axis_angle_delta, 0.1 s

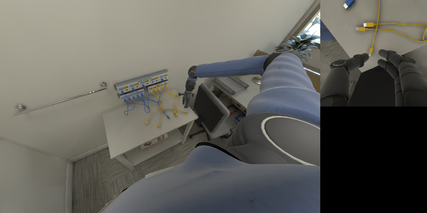R 611 -567 113, -1 0 -100, 84 -54 -1, 24, tips 0 -24 176, 15 23 178, -15 23 178. Base. Head -27 51. Camera 122 -45 924, 56 -28 -78, -45 -89 0

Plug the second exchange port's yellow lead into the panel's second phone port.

position: -0.9 -0.3 -2.8; rotation: 0.03 -0.07 -1.00 8.5; gripper: 2.4; index: 0.0 0.0 0.0; middle: 0.0 0.0 0.0
base: 0.0 0.0 0.0
